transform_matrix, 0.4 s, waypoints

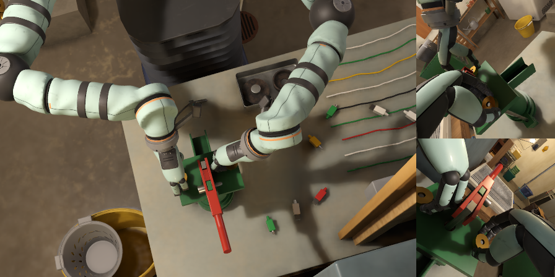R 570 -104 220, -1 1 -100, 99 -13 -2, 21, tips 12 23 104, 20 57 105, 5 57 105. L 571 9 220, 0 1 -100, 0 100 1, 20, tips 16 -24 104, 20 -56 105, 5 -57 105. Base. Camera 879 -21 1303, -33 0 -94, 26 96 -9
right matrix: 0.128 0.992 -0.014 0.570 0.992 -0.128 0.013 -0.104 0.011 -0.015 -1.000 0.220; gripper: 0.021; thumb: 0.012 0.023 0.104; index: 0.020 0.057 0.105; middle: 0.005 0.057 0.105
left matrix: -1.000 0.004 0.000 0.571 0.004 1.000 0.011 0.009 0.000 0.011 -1.000 0.220; gripper: 0.020; thumb: 0.016 -0.024 0.104; index: 0.020 -0.056 0.105; middle: 0.005 -0.057 0.105
base: 0.000 0.000 0.000

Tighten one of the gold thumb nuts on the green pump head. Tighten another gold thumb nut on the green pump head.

right matrix: 0.018 1.000 -0.008 0.572 1.000 -0.018 0.000 -0.103 -0.001 -0.008 -1.000 0.220; gripper: 0.025; thumb: 0.012 0.022 0.104; index: 0.020 0.060 0.105; middle: 0.004 0.060 0.105
left matrix: -0.994 -0.107 -0.003 0.573 -0.107 0.994 0.002 0.007 0.003 0.002 -1.000 0.220; gripper: 0.024; thumb: 0.016 -0.021 0.104; index: 0.020 -0.058 0.105; middle: 0.005 -0.060 0.105
